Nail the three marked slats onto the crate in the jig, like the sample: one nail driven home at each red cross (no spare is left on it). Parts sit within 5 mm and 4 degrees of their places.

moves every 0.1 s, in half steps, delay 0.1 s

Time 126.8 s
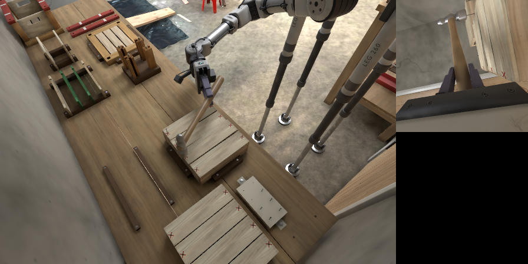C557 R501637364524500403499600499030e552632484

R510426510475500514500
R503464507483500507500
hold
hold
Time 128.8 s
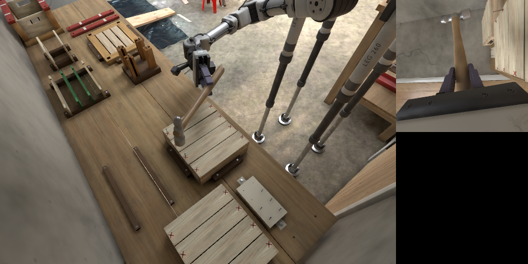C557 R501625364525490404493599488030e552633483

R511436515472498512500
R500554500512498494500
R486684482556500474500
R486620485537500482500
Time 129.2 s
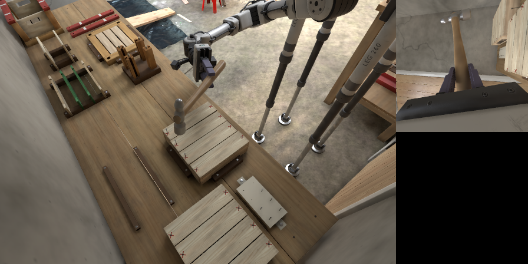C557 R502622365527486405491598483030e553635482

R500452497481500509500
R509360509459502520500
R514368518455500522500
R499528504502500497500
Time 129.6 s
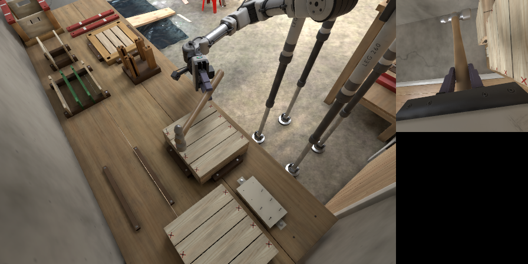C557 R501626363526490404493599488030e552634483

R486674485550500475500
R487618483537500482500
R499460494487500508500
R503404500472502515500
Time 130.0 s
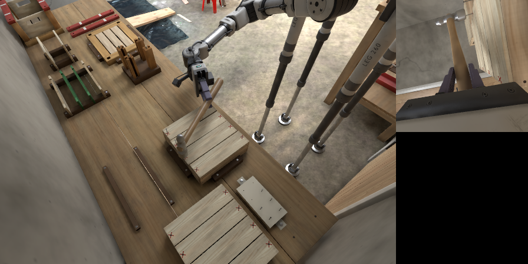C557 R500639362527499404499600499030e550632482

R505422504473502513500
R503466502484500506500
hold
R500496500
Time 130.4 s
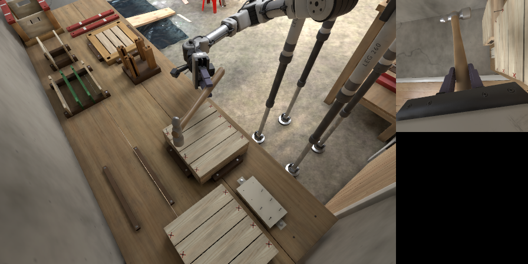C557 R500625363526489404493599486030e552635482

hold
hold
hold
R498496506
R495494514
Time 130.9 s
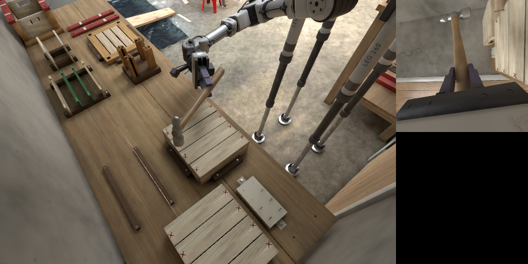C557 R500625363526489404493599486030e551635481

R490494525
R487492532495498504500
R482492539
R481490540
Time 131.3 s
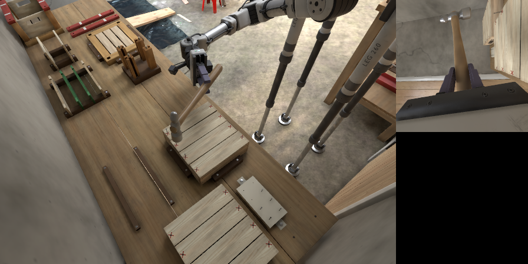C557 R498624367527489404493599486030e552634482

R484492540496498502500
R484492536
R489492526
R492494519
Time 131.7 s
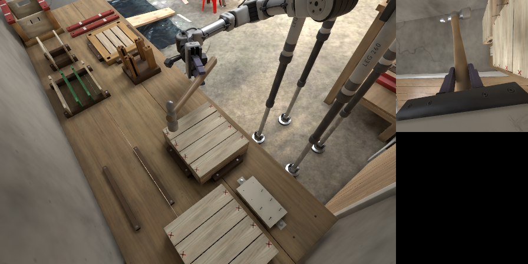C557 R495623375529489405492599486030e552632484

hold
hold
hold
hold
hold
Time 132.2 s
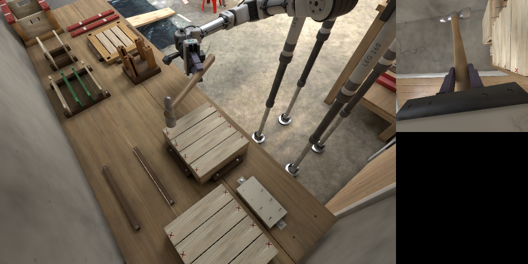C557 R494623377528489405492599486030e553632484

R501464498485500507500
R502454497481498509500
R494556488515498493500
R484668481550500475500
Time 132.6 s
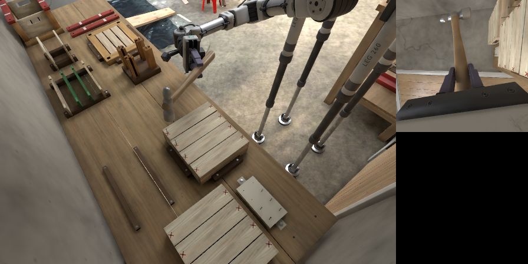C557 R494618377530484406490598481030e552633483

R488606486532502483500
R501462496484500508500
R504410501475502514500
R506424505473500513500
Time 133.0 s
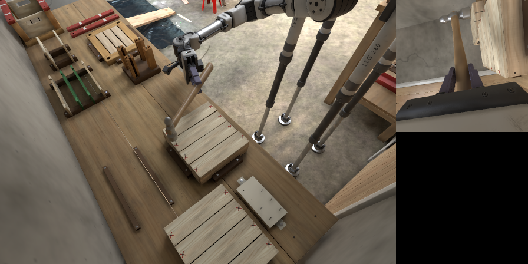C557 R492630374529496404496600494030e550631483

R503464502483500507500e503504500
R502486501e499498502
Re500500500
Re502508497
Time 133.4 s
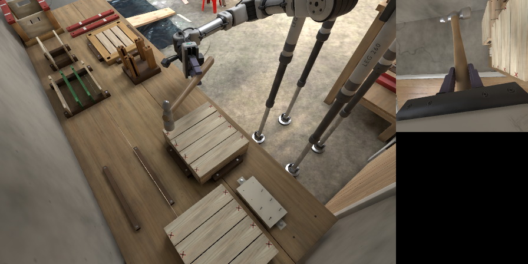C557 R493624375529489405492599487030e550631484

Re501508496
Re501508496
Re502510494
hold
hold
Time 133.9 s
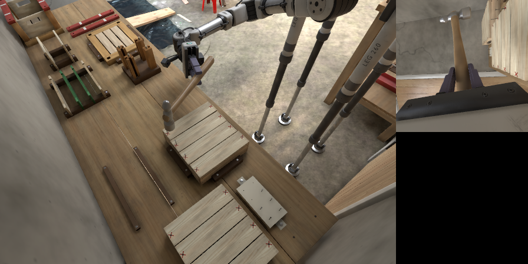C557 R493624375529490405492599487030e550630484

R507452507480500508500
R511436513475500511500
R500556500515498493500
R484688484557500472500
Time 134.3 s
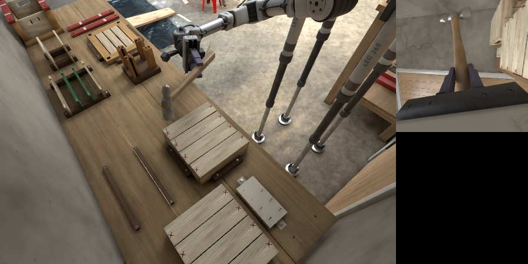C557 R494617376529482406489597478030e552633483

R486622485536500481500
R500450497481500509500
R510358510460502521500
R514366518456500523500
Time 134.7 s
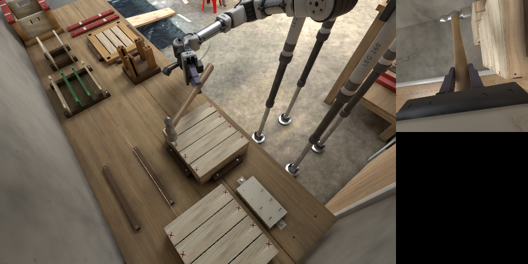C557 R492629374529494404496600493030e549630483

R500530503502500497500
R484678484550500475500
R486620485536500481500
R500452497486500509500
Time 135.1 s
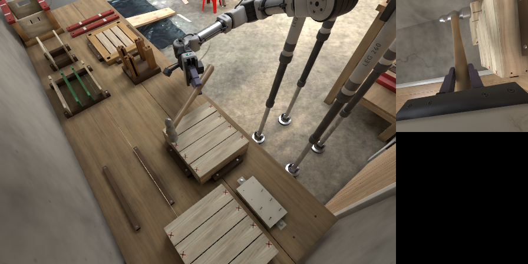C557 R492639374529501404500600502031e550631483

R511360508460502521500
R516366519456500523500e518520498
R500528503502500497500e501494506
R484676484551500473500e473460507
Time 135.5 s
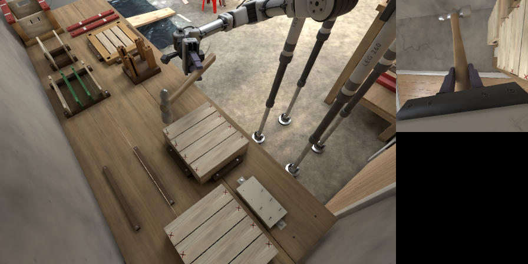C557 R493618376530483406489597479030e551633482

R487620483536500481500e479476502
R500458497486500509500e502510494
R504404501475502514500e511516498
R505422504475500514500e509518494
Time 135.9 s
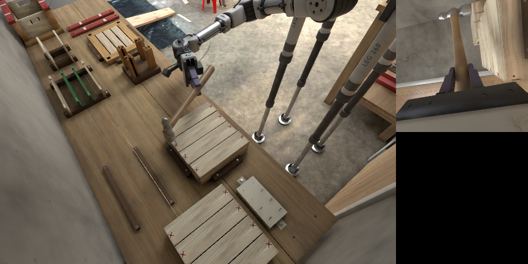C557 R492631373529495404496600494030e548630483

R502466501e506518492
Re504510495
hold
hold
hold
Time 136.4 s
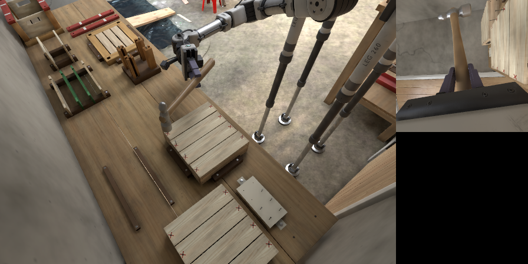C557 R492625373529490405493599487030e549631482

R513450509480494510500
R519432514475490514500
R502552504514492495500
R478686489556496474500
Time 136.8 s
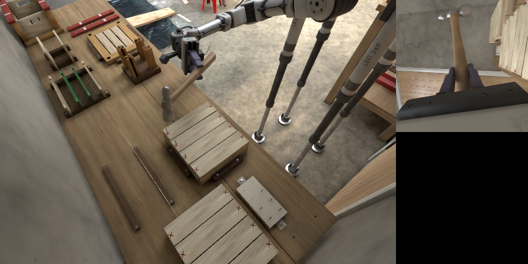C557 R494617375534483408489597478030e549633481

R481622489536500481500
R500458493484500508500
R510402497472502515500
R509420501475500514500
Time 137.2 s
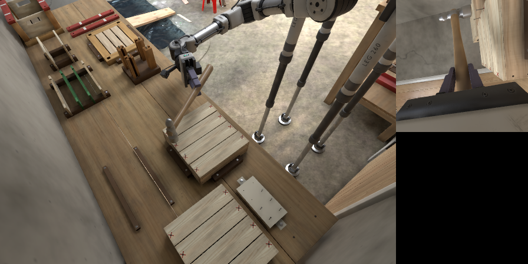C557 R492631373534495406496600493030e546630481

R504464501484500506500
hold
hold
hold
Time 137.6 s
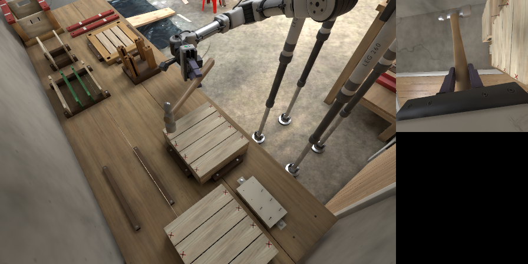C557 R493624373534489407493599486030e547632481

hold
R523446509479500509500
R537426514473502513500
R494556505514500495500
R440702491560500472500
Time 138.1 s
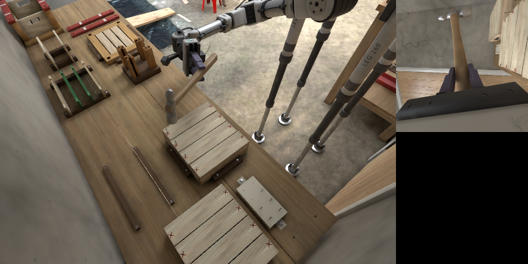C557 R496616374534483408488597477030e550634481

R455634487540500479500
R507448493484500508500e504498505
R546344504456502523500e537516517
R544350517451500524500e539528508
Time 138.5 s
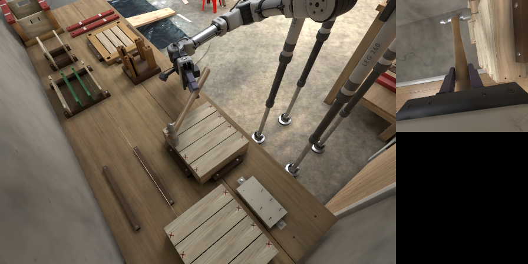C557 R491635372534497406498600496030e545630480

R489532509502500497500e499506494
R436692493554500473500e448468483
R454630489538500481500e461474489
R506456492484500508500e506510499
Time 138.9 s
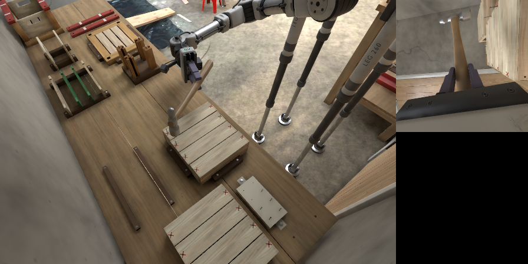C557 R490636373534498406498600498030e545629481

R528398495472502515500e526518509
R519418501473500513500e517520500
R506468502e509518494
Re504512495
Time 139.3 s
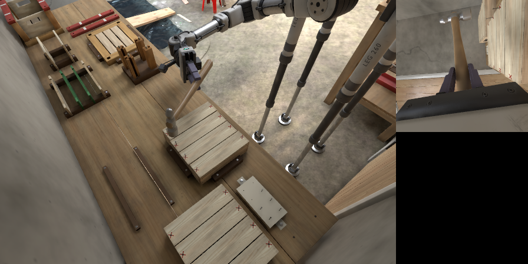C557 R492626372534491406493599488030e546630481

Re502508497
R500496500e502508497
Re502508497
Re504510495
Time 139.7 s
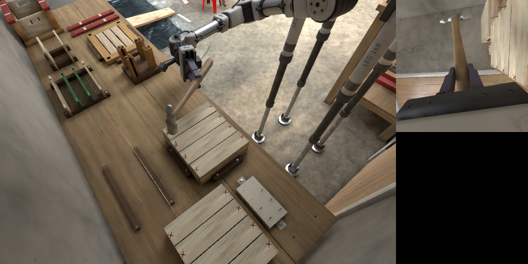C557 R492625372534490406493599487030e546631481

hold
hold
R526448509479504509500
R538428515471508513500
